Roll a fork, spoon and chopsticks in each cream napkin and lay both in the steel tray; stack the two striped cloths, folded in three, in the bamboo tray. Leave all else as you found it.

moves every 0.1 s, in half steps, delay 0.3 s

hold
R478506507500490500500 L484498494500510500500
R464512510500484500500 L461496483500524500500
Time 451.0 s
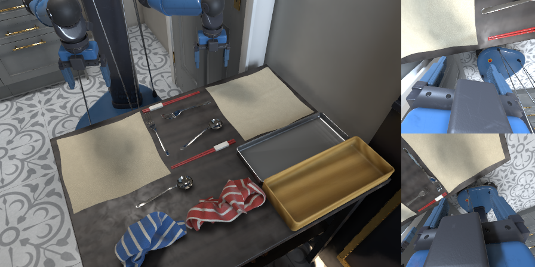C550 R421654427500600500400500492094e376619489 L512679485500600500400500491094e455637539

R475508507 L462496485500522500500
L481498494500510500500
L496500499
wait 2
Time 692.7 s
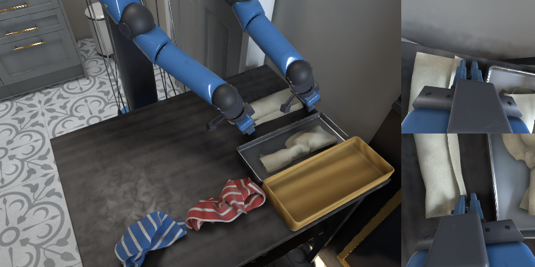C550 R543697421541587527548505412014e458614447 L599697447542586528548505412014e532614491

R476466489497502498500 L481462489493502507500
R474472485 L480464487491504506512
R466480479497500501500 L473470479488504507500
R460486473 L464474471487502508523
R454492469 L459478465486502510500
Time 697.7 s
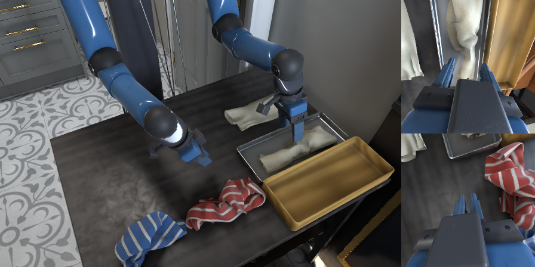C550 R506685381546587517535500406014e433640436 L569676399522597489531483406060e524637477

R505488498503494495500 L518538491510488521500
R505488498503492495540 L518538491508488520500
R506488501503492495540 L515534492506490519500
R504488502503492495540 L512532495505492516500
R504488502503494495540 L507530495503494511500
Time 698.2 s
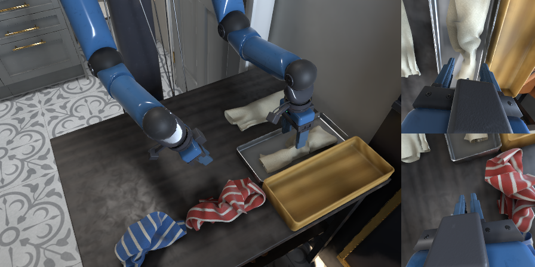C550 R506683381548585520539500408021e434640435 L572683397511599496539492408058e529633472

R504490500503494495537 L504528497502496505500
R503494499 L503524499
R500496500501498498500 L502524501
L502524501
L500524500
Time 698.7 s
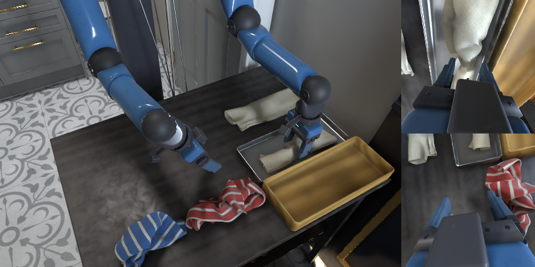C550 R508680381551582526545500411093e435638433 L574692396500600500545500411057e535625466

L500522500
L500518500
L500512500
L500506500
hold
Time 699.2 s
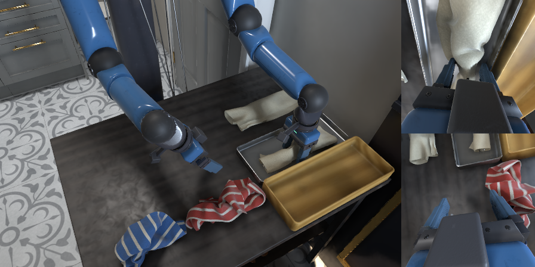C550 R508680381551582526546500411094e435638432 L574698396500600500545500411057e536624465

hold
hold
L500504500499500502495
hold
L499504502
hold
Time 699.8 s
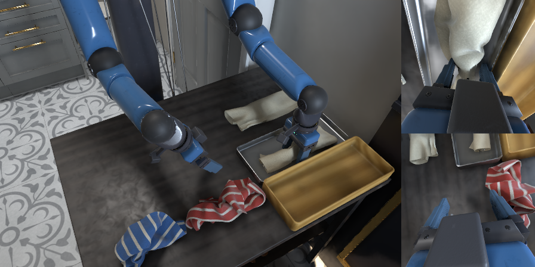C550 R508680381551582526546500411094e435638432 L574699396500600500545500411057e536624464

L499504502500500500495
hold
hold
hold
L500504500498500499495
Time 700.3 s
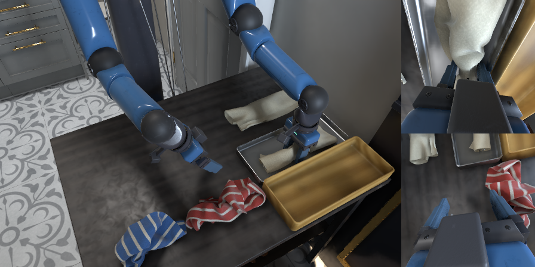C550 R508680381551582526546500411094e435638432 L574699396500600500545500411047e537624464

hold
L499504502500500500495
hold
L500504500500500500497
hold
hold
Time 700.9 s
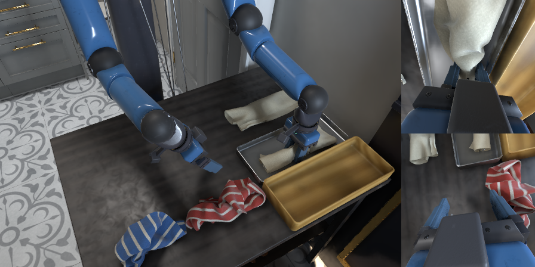C550 R508680381551582526546500411094e435638432 L574699396500600500545500411037e536624464

hold
L499504502500500500495
hold
L499504502500500500496
hold
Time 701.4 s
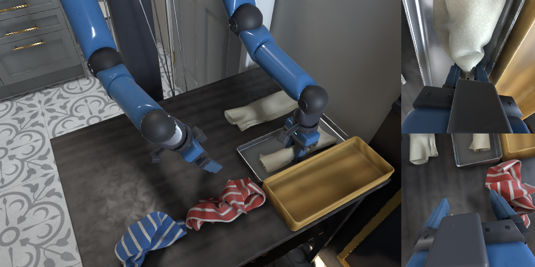C550 R508680381551582526546500411094e435638432 L575699396500600500545500411029e537624464

hold
hold
L497504501500500500495
hold
L500504500500500500495
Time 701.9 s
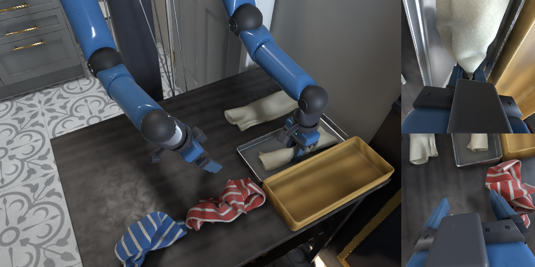C550 R508680381551582526546500411094e435638432 L575699396500600500545500411025e536624464

hold
hold
L499504502
L499504502500500500495
hold
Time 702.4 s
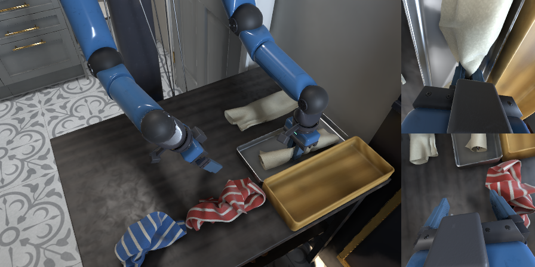C550 R508680381551582526546500411094e435638432 L575699396500600500545500411018e537623464

hold
hold
L499504502500500500495
hold
hold
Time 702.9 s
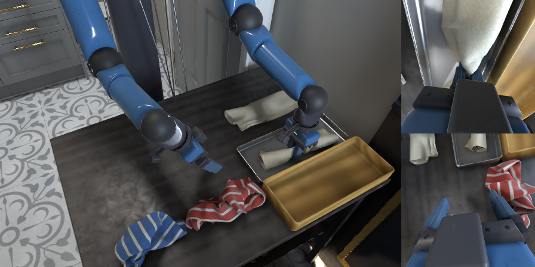C550 R508680381551582526546500411094e435638432 L575699396500600500545500411016e536624464

hold
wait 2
L499500502
L499496502
L498490499
L498488499
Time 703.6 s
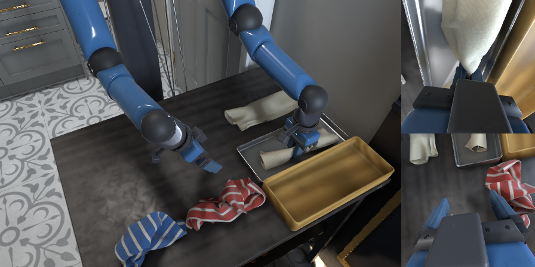C550 R508680381551582526546500411094e435638432 L575699396500600500545500411015e536624464

L500486500
L501484498498500499500
L502480496495500497500
L502478496493500496500
L503476495491500495500
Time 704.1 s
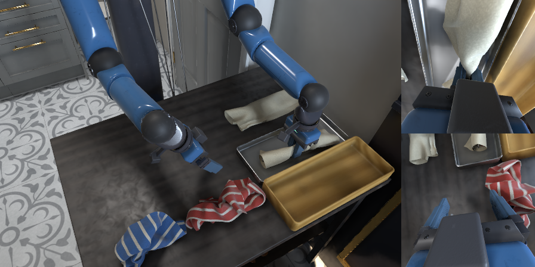C550 R508680381551582526546500411094e435638432 L574697396500600500545500411015e536624465

L504474493489500495500
L504474493489500495500
L503474495491500495500
L503476495491500495500
L503480495493500496500
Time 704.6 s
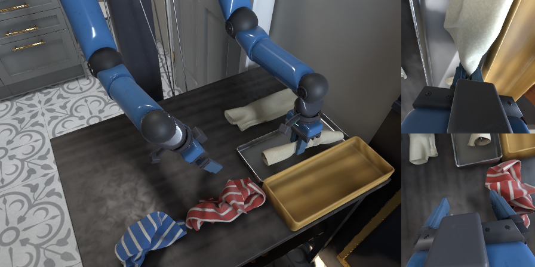C550 R508680381551582526546500411094e435638432 L575690394504600492545491411015e534628468

L502486496495500497500
L501490498496500498500
hold
hold
hold
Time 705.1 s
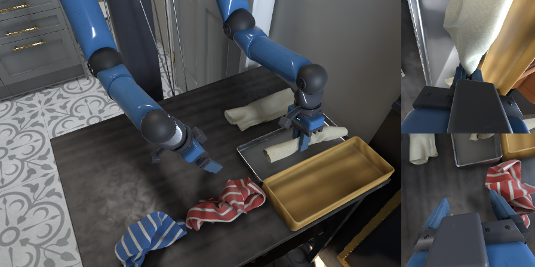C550 R508680381551582526546500411094e435638432 L576685393508599485545483412015e533631471

hold
hold
L501500498488500494500
L502500496475500487500
L501498498472500485500
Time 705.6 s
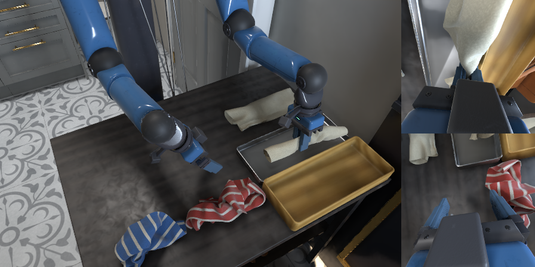C550 R508680381551582526546500411094e435638432 L576685393508599485545483412015e532631471

L501496498471500487505
L501496498471500487500
L501496498472500485500
L501496498472500485505
L499496497472500485500
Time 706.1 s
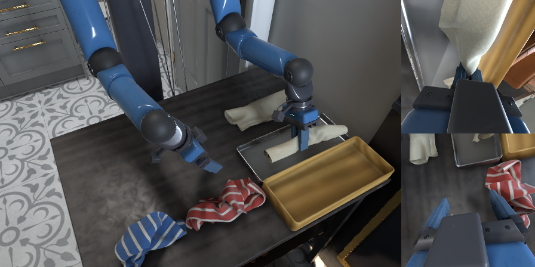C550 R508680381551582526546500411094e435638432 L576685392518591463542459419013e527639481

L501496498472500485505
L500496500472500485500
L500496500472500485500
L500494500473500486500
L500494500475500487500
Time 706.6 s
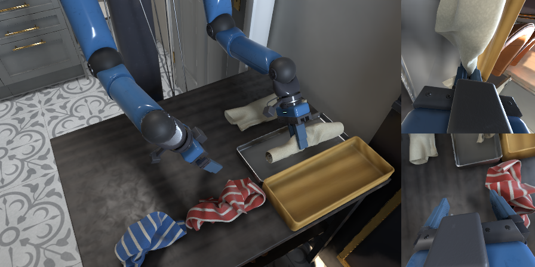C550 R508680381551582526546500411094e435638432 L577684391530575441534434434011e520646494

L499494502477500488500
L499496502484500492500
L500498500491500495500
hold
hold
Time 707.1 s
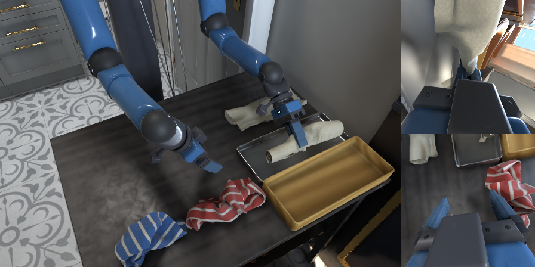C550 R508680381551582526546500411094e435638432 L577683391537555425525417451011e515649504

hold
L499498502
hold
hold
hold
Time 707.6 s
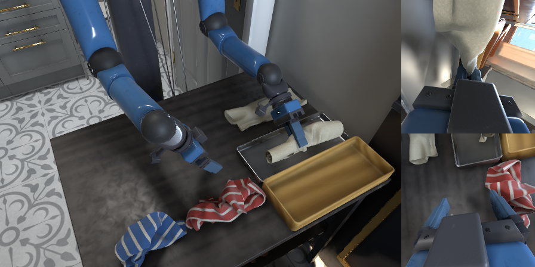C550 R508680381551582526546500411094e435638432 L577683391538553424524415453011e514649505

hold
hold
hold
hold
hold
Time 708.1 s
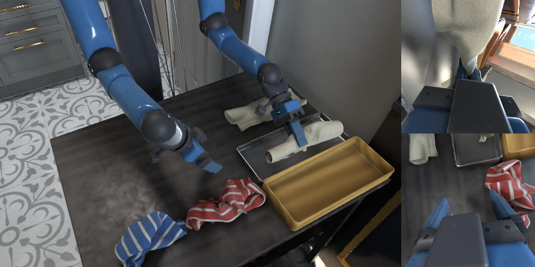C550 R508680381551582526546500411094e435638432 L577683391538553424524415453011e514649505

hold
hold
hold
hold
hold
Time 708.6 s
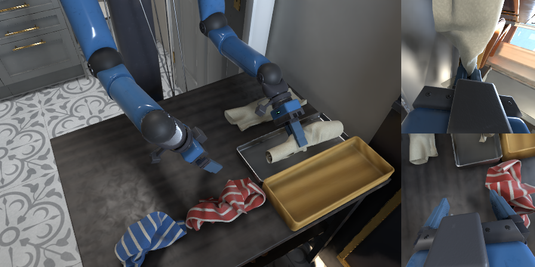C550 R508680381551582526546500411094e435638432 L577683391538553424524415453011e514649505

hold
hold
hold
hold
hold
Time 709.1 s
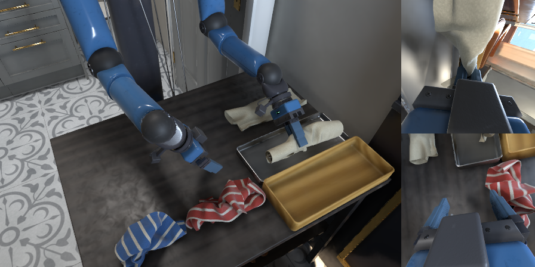C550 R508680381551582526546500411094e435638432 L577683391538553424524415453011e514649505

hold
hold
hold
hold
hold
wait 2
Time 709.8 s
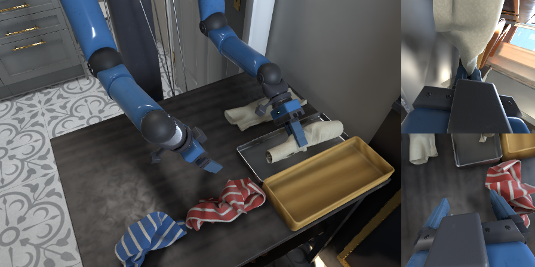C550 R508680381551582526546500411094e435638432 L577683391538553424524415453011e514649505

hold
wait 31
L501504498
L501510498502500501500
L501512498504500500500
L501512498504500500500
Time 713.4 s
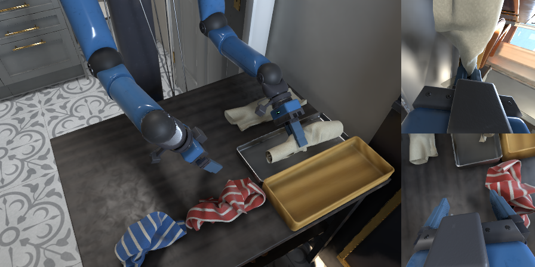C550 R508680381551582526546500411094e435638432 L577683391538553424524415453011e514649505

L501510498504500502500
L500510500
L497508505504500502500
L495506511504500502500
L493504514504500502500
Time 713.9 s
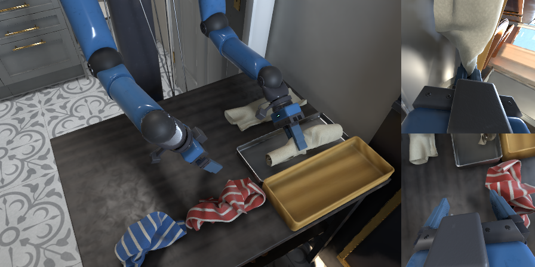C550 R508680381551582526546500411094e435638432 L577686391538555426525417451011e515649503

L492504516504500502500
L492502516505500503500
L492504516505500503500
L494504517505500503500
L494504517507500504500
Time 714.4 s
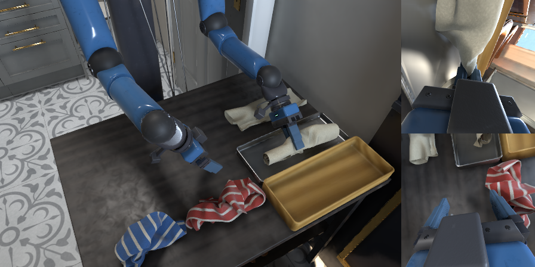C550 R508680381551582526546500411094e435638432 L576688393537558428527419448011e514649505

L492504516508500502500
L491506518508500502500
L491506518507500504500
L492506516509500505500
L493506514509500505500
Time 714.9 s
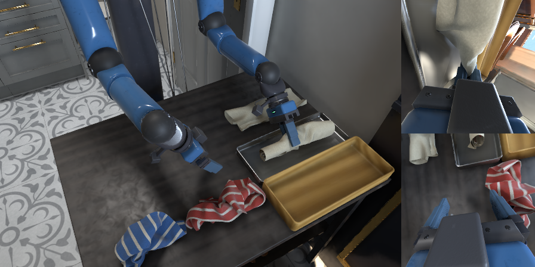C550 R508680381551582526546500411094e435638432 L574690398535564432529423443011e513650507

L494506512507500504500
L494506512507500504500
L494506512507500504500
L494506512507500504500
L494506512507500504500
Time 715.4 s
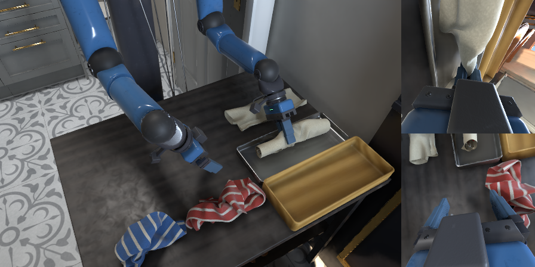C550 R508680381551582526546500411094e435638432 L571692402532570437531429437011e512650508

L494506512507500504500
L495506511507500504500
L495504509507500504500
L495504509505500503500
L497502505504500502500
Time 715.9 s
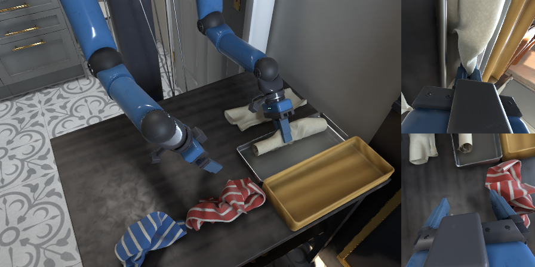C550 R508680381551582526546500411094e435638432 L570694405530575442534434433011e512650509

L498500504
L499500502502500501500
hold
hold
hold
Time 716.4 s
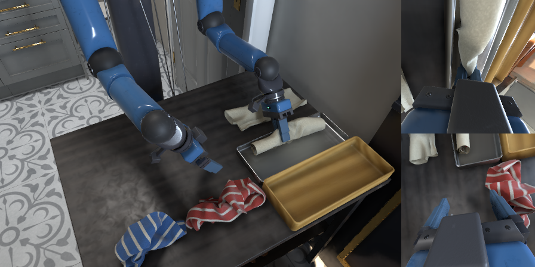C550 R508680381551582526546500411094e435638432 L569695407528579445535438430011e512650509

hold
hold
hold
hold
hold
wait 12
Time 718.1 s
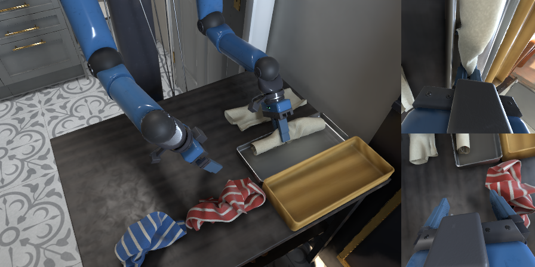C550 R508680381551582526546500411094e435638432 L569695407528579445535439429011e512650508

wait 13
L500500500505500503500
L500502500511500505500
L498504499513500509500
L498504499513498509500
L500504500514498507500
L500504500512500506500
hold
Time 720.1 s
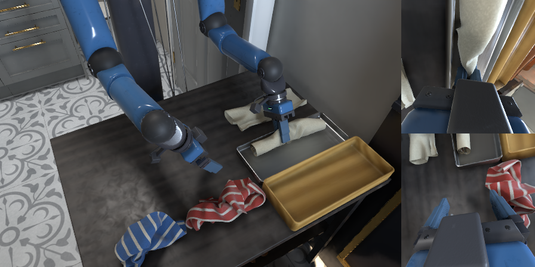C550 R508680381551582526546500411094e435638432 L569696407524584452538446425011e514649505

hold
hold
hold
hold
hold
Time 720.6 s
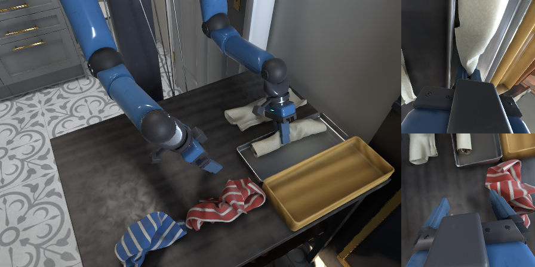C550 R508680381551582526546500411094e435638432 L569697407521588458540453422010e516648501

L501498498502500501510
L502498496502500501514
L502496496
L501496498501502498518
L501496498
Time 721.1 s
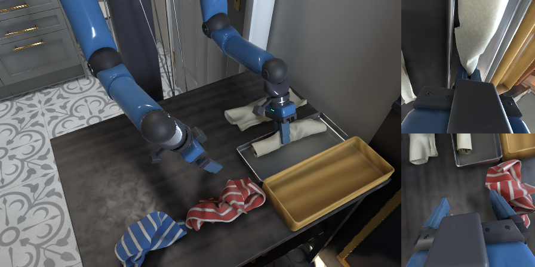C550 R508680381551582526546500411094e435638432 L569696407521588458540453422010e516648501

L501496498500500500504
L501496498
L500496500
L500496500
L499494502
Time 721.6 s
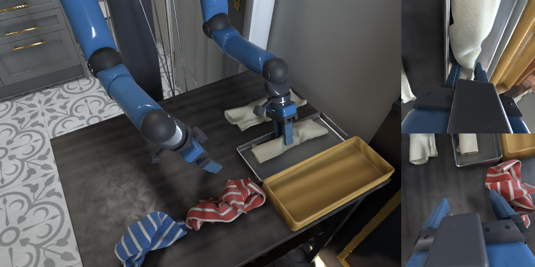C550 R508680381551582526546500411094e435638432 L569696406521588458540453421032e517648500

L497488505
L496482507
L495480509
L495478511
L495478511
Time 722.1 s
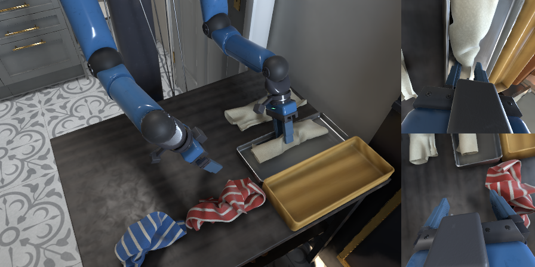C550 R508680381551582526546500411094e435638432 L569693407521588458540453421032e517648500

L495478511
L494480515502500501500
L497482523505500503513
L496486543509500505500
L494490560514500507526
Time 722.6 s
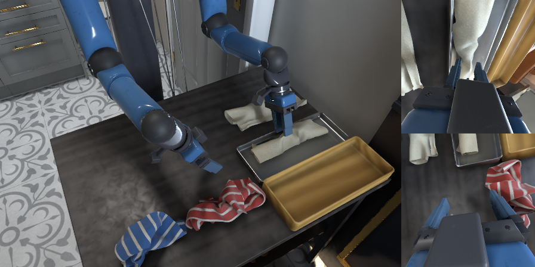C550 R508680381551582526546500411094e435638432 L567688410521588458540453421032e516648502

L494494573518500509500
L495494580520500510528
L494494582521500511500
L495494580521500511513
L493496575520500510500
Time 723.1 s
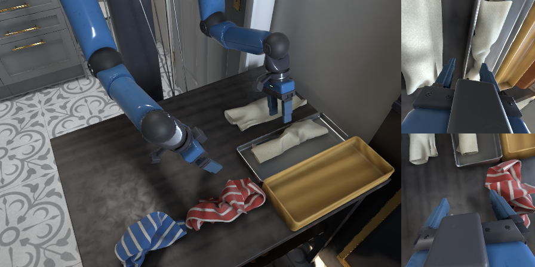C550 R508680381551582526546500411094e435638432 L566685425516594469542465416065e514649506

L496496565516500508500
L498498544513500505500
L499498524508500502500
L499498511504500502500
hold
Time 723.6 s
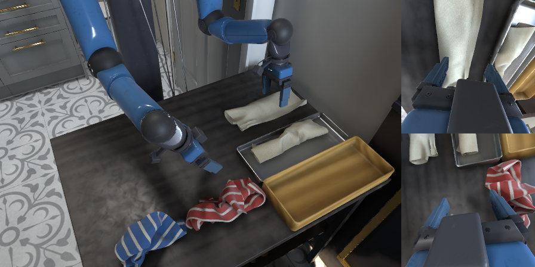C550 R508680381551582526546500411094e435638432 L565683444507599485544484412084e512650511

hold
L493518514507500504495
L484534530512500506500
L483540534514498507500
L485536528512498506500
